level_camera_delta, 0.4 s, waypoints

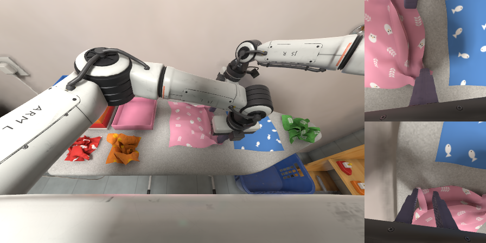R 142 435 397, -25 97 0, 0 0 -100, 35. L 157 451 226, -1 99 15, 100 0 5, 0. Base. Head 0 55. Camera 1345, 0 82 57, 100 0 0

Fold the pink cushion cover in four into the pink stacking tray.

R503468500500500500500 L500469496498499500515 B500500500 E500500
